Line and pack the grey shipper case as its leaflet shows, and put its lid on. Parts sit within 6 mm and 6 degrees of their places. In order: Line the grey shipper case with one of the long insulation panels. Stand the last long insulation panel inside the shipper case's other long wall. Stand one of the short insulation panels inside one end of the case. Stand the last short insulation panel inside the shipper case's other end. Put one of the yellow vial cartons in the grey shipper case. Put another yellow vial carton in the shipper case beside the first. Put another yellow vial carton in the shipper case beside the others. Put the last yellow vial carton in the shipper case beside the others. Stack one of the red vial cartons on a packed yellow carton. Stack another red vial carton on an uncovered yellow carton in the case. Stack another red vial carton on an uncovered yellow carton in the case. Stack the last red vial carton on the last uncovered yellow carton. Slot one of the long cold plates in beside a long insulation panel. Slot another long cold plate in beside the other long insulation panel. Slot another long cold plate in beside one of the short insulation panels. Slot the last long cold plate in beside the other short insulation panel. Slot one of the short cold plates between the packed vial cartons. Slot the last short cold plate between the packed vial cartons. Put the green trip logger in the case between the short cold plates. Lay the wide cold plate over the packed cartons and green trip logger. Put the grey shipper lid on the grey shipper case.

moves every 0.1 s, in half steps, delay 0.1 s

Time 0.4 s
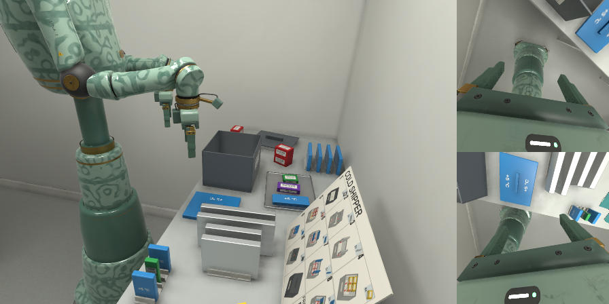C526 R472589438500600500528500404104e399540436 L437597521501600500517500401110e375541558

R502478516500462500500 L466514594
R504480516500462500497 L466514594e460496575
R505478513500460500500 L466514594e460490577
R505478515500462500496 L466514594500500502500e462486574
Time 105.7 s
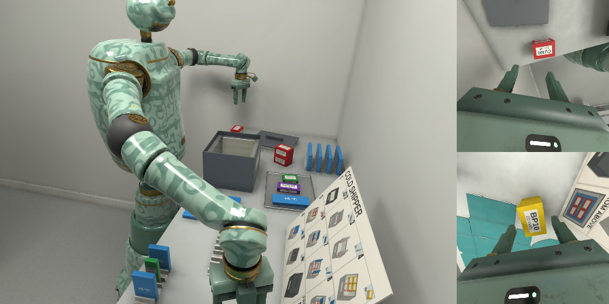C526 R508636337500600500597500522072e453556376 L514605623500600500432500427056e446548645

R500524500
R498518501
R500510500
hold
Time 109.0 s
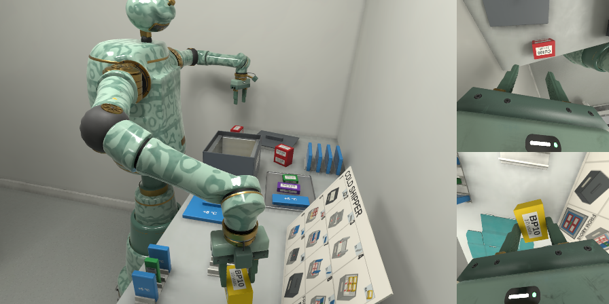C526 R507627358501600500598499517051e440549371 L514605623499600500432500427056e446548645

R496456606501508502500
R496454606503506501500
R496456606503506501500
R496456606501506502500
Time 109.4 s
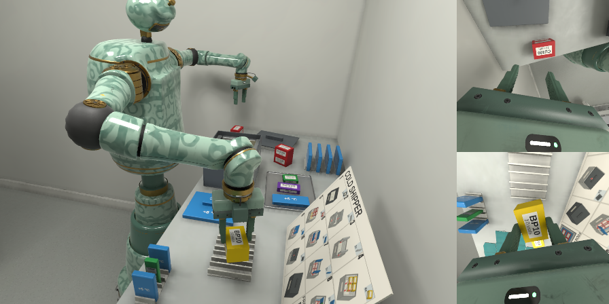C526 R506618380501600500599499512051e436547371 L514605623499600500432500427056e446548645

R497456608501506502500
R495456609502508499500
R495456609502508499500
R495460609501506502500e545482509
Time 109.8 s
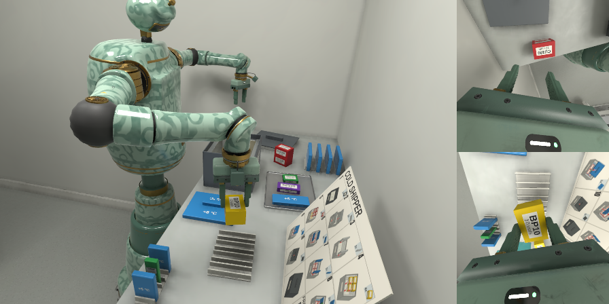C526 R505609402501600500600499507051e440545371 L514605623499600500432500427056e446548645

R497464608501506502500e556476515
R496468611501508502500
R496472611501508502500
R495476614503506501500
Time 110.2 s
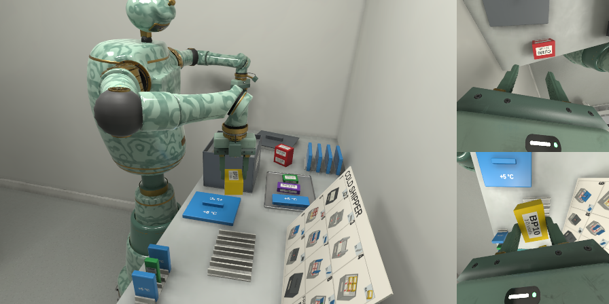C526 R505603425500600500600500502051e453541375 L514605623499600500432500427056e446548645

R495480614502506499500
R497484613500506500500
R495488614500508500500
R496492615503508501500
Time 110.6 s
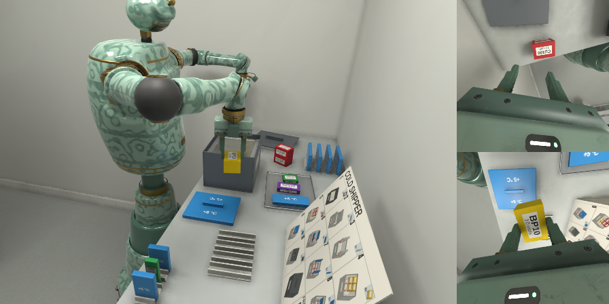C526 R504599448500600499600500497051e470536386 L514605623499600500432500427056e446548645

R496496615503508501500
R496500615502508499500
R496502615502506499500
R496504615502506499500
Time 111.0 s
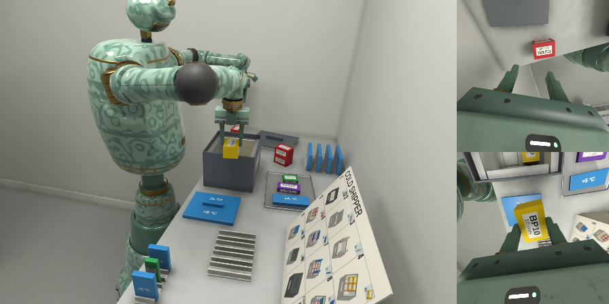C526 R503599472500600500600500491051e486532403 L514605623499600500432500427056e446548645

R496506615502508499500
R495506614502508499500
R496506615503506501500
R496506615503506501500
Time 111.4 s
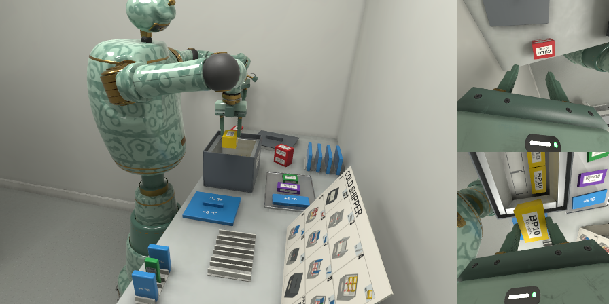C526 R502601496500600500599500486051e497530426 L514605623499600500432500427056e446548645

R496506615502508499500
R496504615502508499500
R496506611502506499500
R495516587502504499500
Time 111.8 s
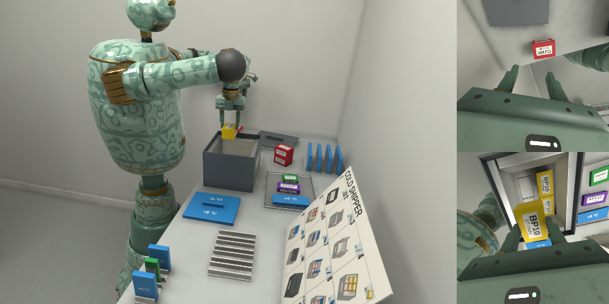C526 R501602520500600499598500481051e500530450 L514605623499600500432500427056e446548645

R498526561502504499500
R500520531
hold
hold
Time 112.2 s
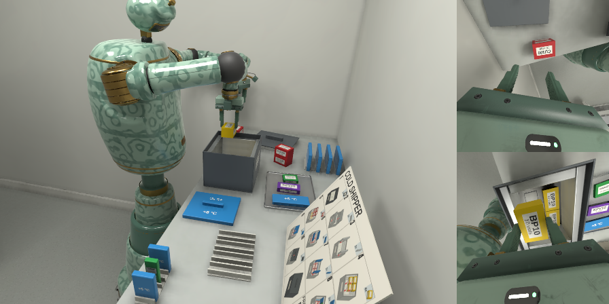C526 R501606528500600500598500479051e500533458 L514605623499600500432500427056e446548645

hold
hold
hold
R502500499
hold
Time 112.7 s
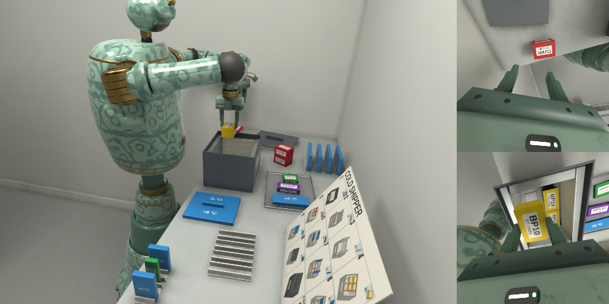C526 R501606528500600500598500479051e500533458 L514605623499600500432500427056e446548645

hold
hold
R498528501
R498558501
R498580501
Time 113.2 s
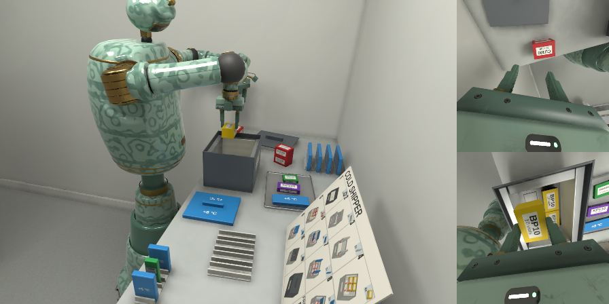C526 R501610528500600500598500479051e501537458 L514605623500600500432500427056e446548645

R498586501502502499500
R498584501
R496576502
R496570502
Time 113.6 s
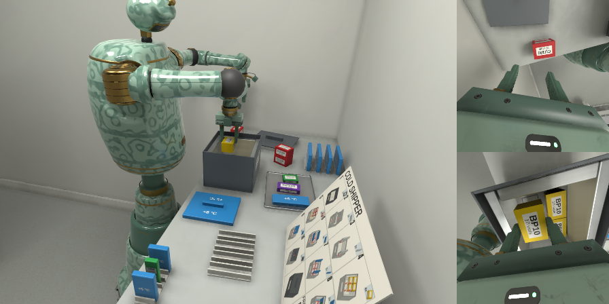C526 R501628528500600501598500478051e501550460 L514605623500600500432500427056e446548645

R496560500
R496552497
R496544497
R496534497
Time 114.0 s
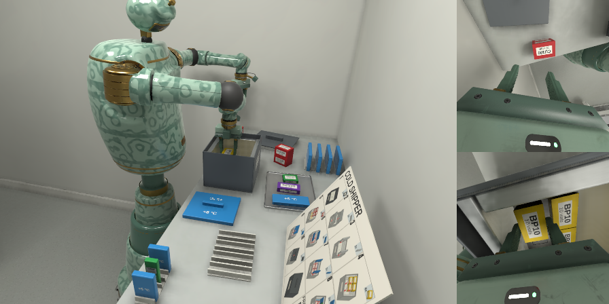C526 R500640528500600501598500478051e499558462 L514605623500600500432500427056e446548645

R496522497
R497510499
hold
hold
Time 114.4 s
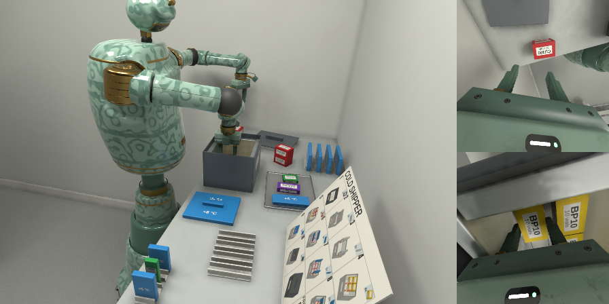C526 R500645528500600501598500478051e499560462 L514605623500600500432500427056e446548645

hold
R500500500501500502506
hold
R499498498500500500500
R499498498
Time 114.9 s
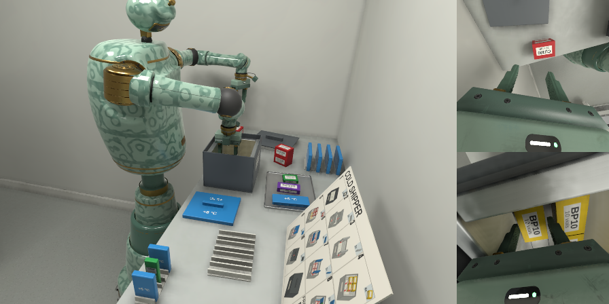C526 R500645528500600501598500478057e499560461 L514605623499600500432500427056e446548645

R499494498
R500482500
R500460500
R499438498
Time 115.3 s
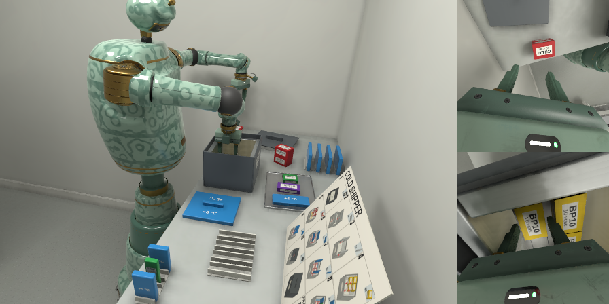C526 R500641528500600501598500478057e500557461 L514605623499600500432500427056e446548645

R499416498
R500400500
R499400489
R499412471
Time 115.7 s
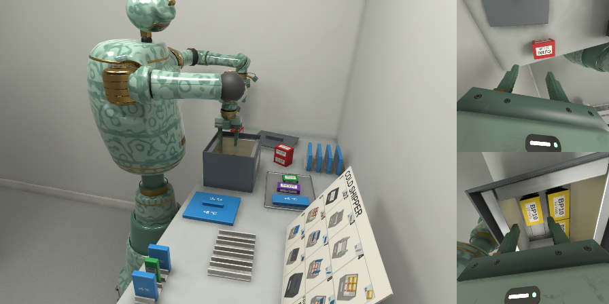C526 R500622527500600501598500478057e501544458 L514605623499600500432500427056e446548645

R501438442498496501500
R502474412498494501500
R506496393500494500503
R505504386501494502500
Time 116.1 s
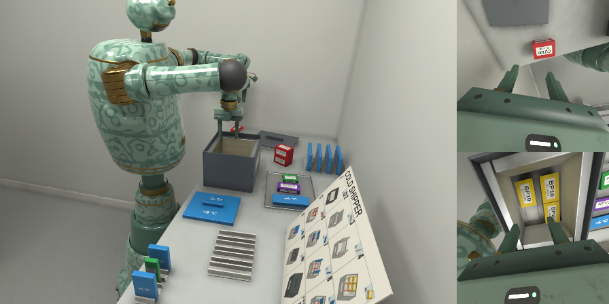C526 R501614511501600501598500482059e501537442 L514605623500600500432500427056e446548645

R504504385499492503500
R502504386498492501500
R502504386498494501500
R503506387498494501500
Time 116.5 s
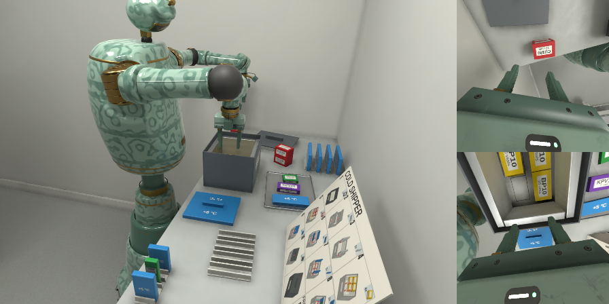C526 R502614488500600502599500487060e495537418 L514605623500600500432500427056e446548645

R502506386498492501503
R502504386498492501500
R503504387498494501500
R503506387498494501500
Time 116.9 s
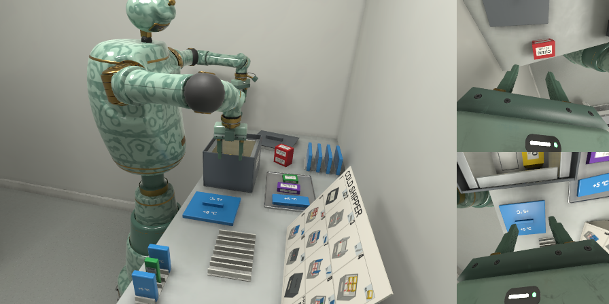C526 R502615464500600501600500492063e483539397 L514605623500600500432500427056e446548645

R503510387498492501500
R503510387498492501500
R503510387498494501503
R504512389498494501500
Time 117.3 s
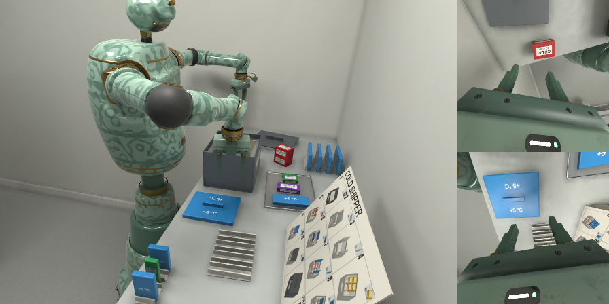C526 R503617441500600501600500497065e465542382 L514605623500600500432500427056e446548645

R504514389498494501500
R504516389500494500500
R503516392499494498500
R505518391497492499500
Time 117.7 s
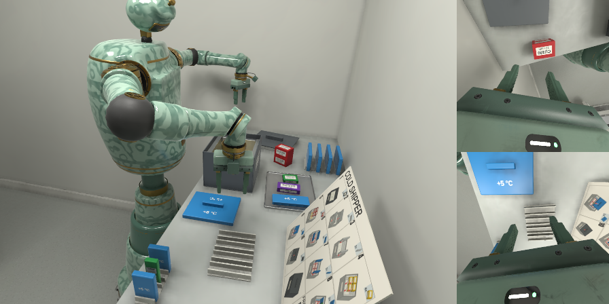C526 R504620418500600501600500502066e450545374 L514605623500600500432500427056e446548645

R504520389498492501503
R504522394500494500500
R503524392499494498500
R505524391497492499500
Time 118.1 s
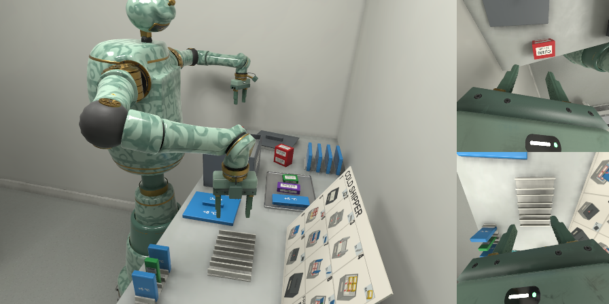C526 R505625395500600501600500507069e440547371 L514605623500600500432500427056e446548645

R506524393498492501500
R506524393500494500500
R504524394499494498503
R503524392499494498500
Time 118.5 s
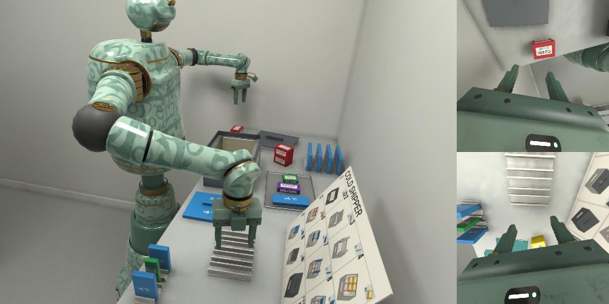C526 R506630372499600501599501512070e439549371 L514605623500600500432500427056e446548645

R506524393499494498500e527504505
R508524394497492499500
R509526395497492499500
R506534397500494500500
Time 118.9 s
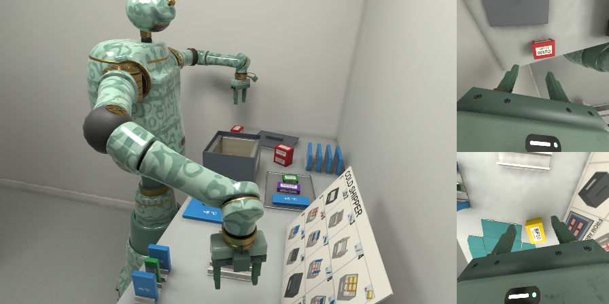C526 R507635349499600501599501517072e446551373 L514605623500600500432500427056e446548645

R506542415499496498500
R504552449497496499500
R503546479
R505526496
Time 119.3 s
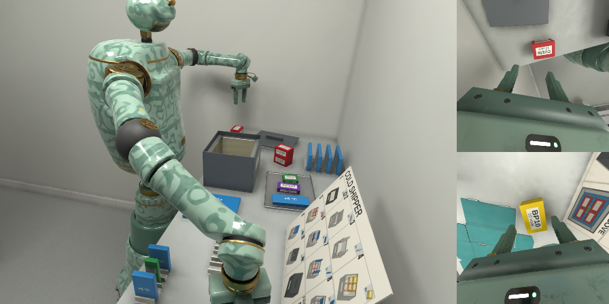C526 R507645336499600500598501520072e457560379 L514605623500600500432500427056e446548645

hold
R501500502
hold
hold
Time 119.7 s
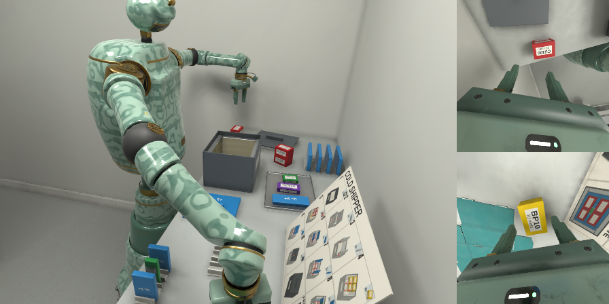C526 R507645336499600500598501520072e457561379 L514605623500600500432500427056e446548645

R503510501
R503520501501502497500
R503526501
R499522498
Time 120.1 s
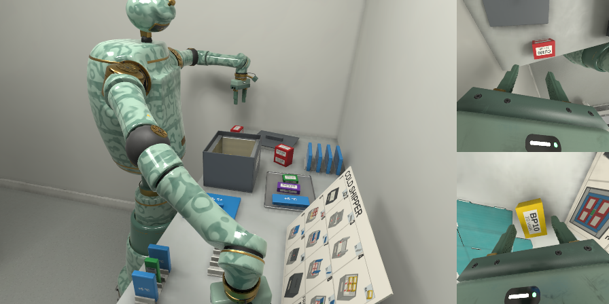C526 R508649336500600500598500519072e459564380 L514605623499600500432500427056e446548645

R500518500
R500510500
hold
R500502500
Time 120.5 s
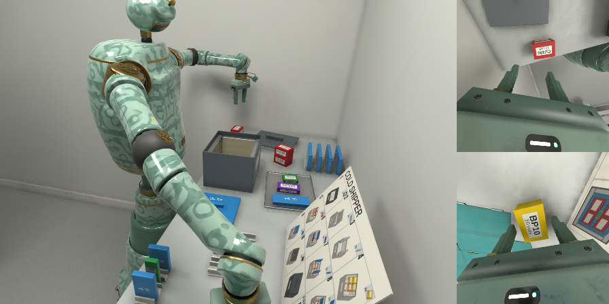C526 R508652336500600500598500519072e460566382 L514605623500600500432500427056e446548645

R500500500500500500497
R500500500
R500498500500500500497
hold
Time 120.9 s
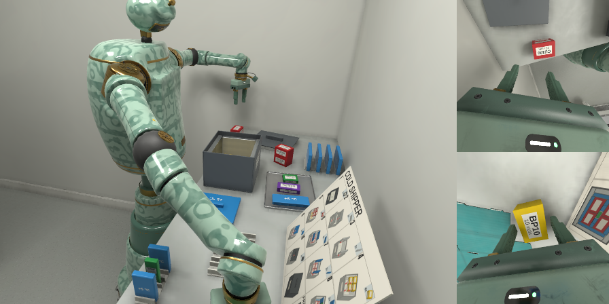C526 R508652337500600500598500519066e461567382 L514605623500600500432500427056e446548645

R500498500500500500497
hold
R500500500500500500497
hold
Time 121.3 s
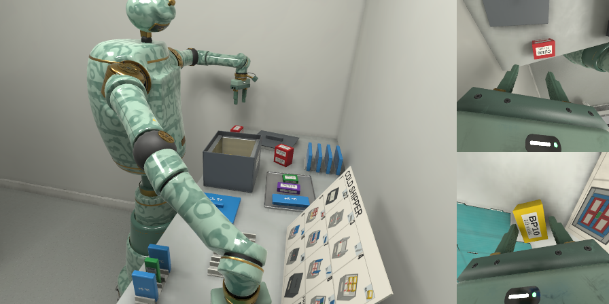C526 R508652337500600500598500519060e461567383 L514605623500600500432500427056e446548645

R497500499500500500497
hold
R500498500500500500497
hold
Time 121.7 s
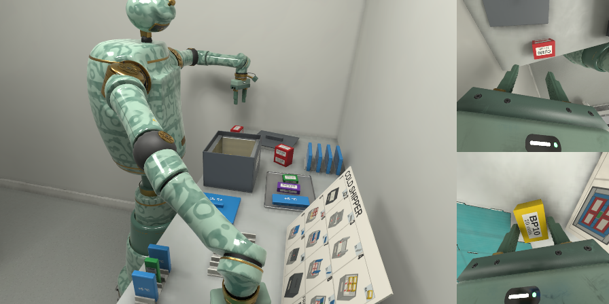C526 R508652336500600500598500519054e461567383 L514605623500600500432500427056e446548645

R500500500500500500497
hold
R498500501500500500497
hold
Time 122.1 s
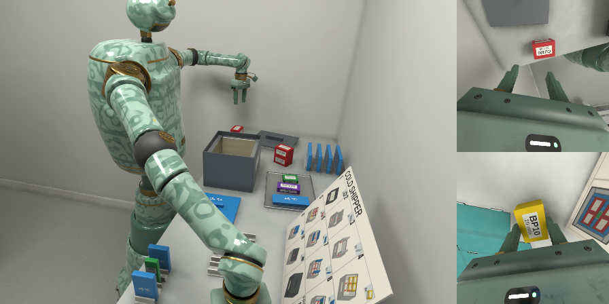C526 R508652336500600500598500519051e461567383 L514605623500600500432500427056e446548645

hold
hold
R499478507
R499456521500502500500
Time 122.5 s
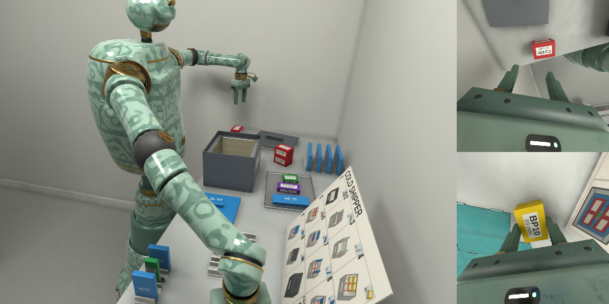C526 R508650337500600500598500519051e459565381 L514605623499600500432500427056e446548645

R495446549500504500500e441430457
R493448577500506500500
R492450593500506500500
R493448599500506500500
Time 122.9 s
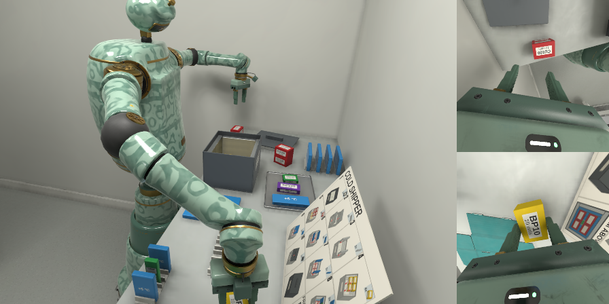C526 R507640351501600499599500515051e446552373 L514605623499600500432500427056e446548645

R493448599501506502500
R493448599503506501500
R495448600503506501500
R493446601500508500500
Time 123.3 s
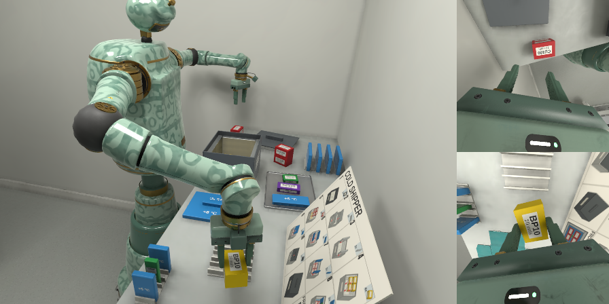C526 R506629372501600500599499511051e438548371 L514605623499600500432500427056e446548645

R493446601500508500500
R493448601503506501500
R494450598503506501500
R493450601501506502500
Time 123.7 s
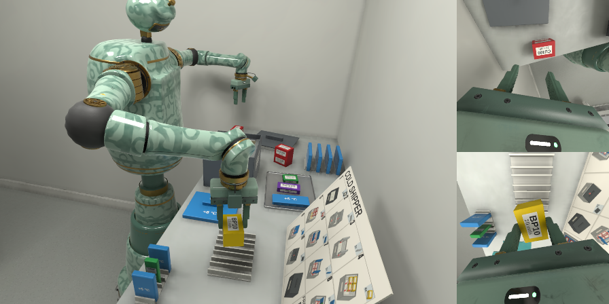C526 R504618392501600500600499506051e437546371 L514605623499600500432500427056e446548645

R494454603501506502500e531484505
R495460605501506502500e545478509
R495464605501508502500
R492466608501508502500
